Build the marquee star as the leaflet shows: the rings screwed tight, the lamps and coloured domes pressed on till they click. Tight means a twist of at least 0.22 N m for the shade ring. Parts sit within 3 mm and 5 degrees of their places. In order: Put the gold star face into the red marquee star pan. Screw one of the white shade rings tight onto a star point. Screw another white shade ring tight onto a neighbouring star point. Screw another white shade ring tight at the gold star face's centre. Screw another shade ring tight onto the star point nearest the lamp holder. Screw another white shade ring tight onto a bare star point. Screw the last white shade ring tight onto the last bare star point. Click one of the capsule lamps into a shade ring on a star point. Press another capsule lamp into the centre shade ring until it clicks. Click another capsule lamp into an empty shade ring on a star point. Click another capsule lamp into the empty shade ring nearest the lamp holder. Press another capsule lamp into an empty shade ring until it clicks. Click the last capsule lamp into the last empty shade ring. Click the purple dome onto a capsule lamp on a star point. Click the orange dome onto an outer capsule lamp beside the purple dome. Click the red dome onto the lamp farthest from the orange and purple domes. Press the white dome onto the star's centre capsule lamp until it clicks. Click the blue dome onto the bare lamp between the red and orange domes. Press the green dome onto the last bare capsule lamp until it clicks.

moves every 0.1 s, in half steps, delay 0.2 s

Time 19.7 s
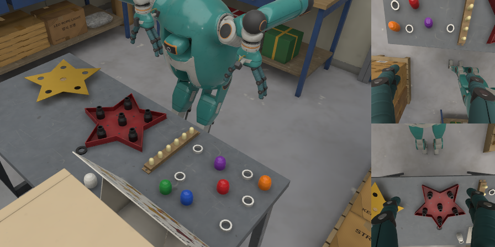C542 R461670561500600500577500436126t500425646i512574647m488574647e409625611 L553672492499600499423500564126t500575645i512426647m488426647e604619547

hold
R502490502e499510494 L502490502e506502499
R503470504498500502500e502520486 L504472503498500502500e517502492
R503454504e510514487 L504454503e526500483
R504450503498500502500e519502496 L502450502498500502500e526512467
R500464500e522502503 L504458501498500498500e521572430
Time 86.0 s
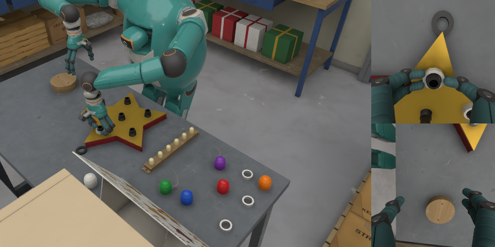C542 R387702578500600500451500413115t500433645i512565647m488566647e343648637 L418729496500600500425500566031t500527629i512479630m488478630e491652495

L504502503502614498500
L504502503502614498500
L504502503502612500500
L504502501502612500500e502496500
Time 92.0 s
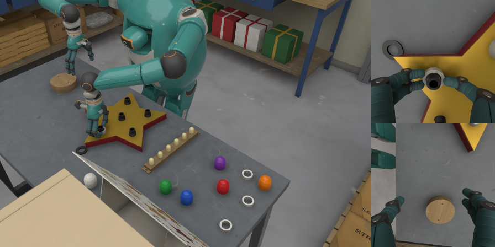C542 R387702578500600500451500413115t500433645i512565647m488566647e343648637 L418729496500600500539500592031t500526629i512478631m488477631e491653495

L504502501502612500500t500497499i500503499m500503499e500496500
L504502501502608500500t500501500i500499500m500499500
L504502501500572500500t500502500i500498500m500498500
L502502498500528500500t500504500i500497500m500497500
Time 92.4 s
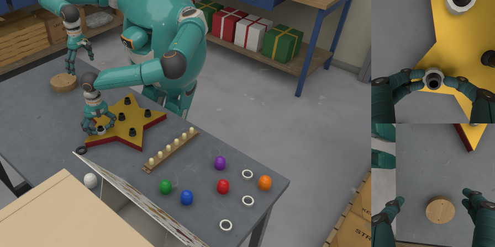C542 R387702578500600500451500413115t500433645i512565647m488566647e343648637 L418729497500600500594500534032t500526629i512478631m488477631e491654495

Lt500505500i500496500m500496500
L500500500i500492499m500493499
Lm500495499
L500498500500494500500i500496499
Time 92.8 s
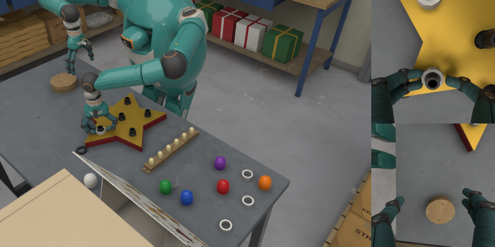C542 R387702578500600500451500413115t500433645i512565647m488566647e343648637 L418730496500600500599500512040t500531629i512474631m488473631e491654495

L500500500500458500500m500499500
L500500500498416500500i500501500
L500500500498394500500
L500500500498390500500
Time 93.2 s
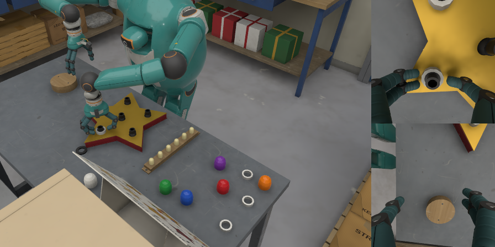C542 R387702578500600500451500413115t500433645i512565647m488566647e343648637 L418730496500600500594500533046t500532629i512469630m488469630e491654495

L500500500498388500500t500499500
L500500500498388500500
L500500500500388500500e498492500
L500500500500388500500
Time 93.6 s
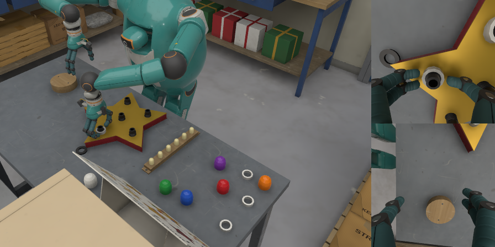C542 R387702578500600500451500413115t500433645i512565647m488566647e343648637 L418730496500600500540500592045t500532629i512469630m488469631e491654495

L500500500498388500500
L500500500498388500500
L500500500498388500500
L500500500498388500500
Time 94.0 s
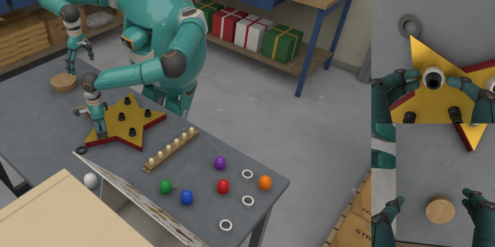C542 R387702578500600500451500413115t500433645i512565647m488566647e343648637 L418730497500600500460500592045t500531629i512470630m488469631e491653495

L500500500498388500500
L500500500498388500500
L500500500498388500500
L500500502500390500500e498492500
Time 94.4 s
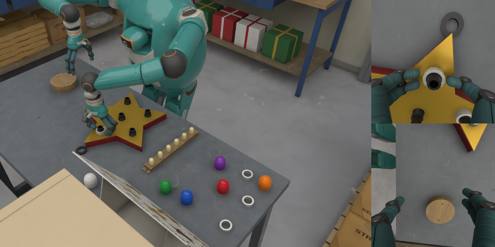C542 R387702578500600500451500413115t500433645i512565647m488566647e343648637 L418730496500600500405500532045t500531629i512470630m488469631e491653495

L500500502500388500500
L500498500498388500500
L500500500498388500500
L500500500498388500500
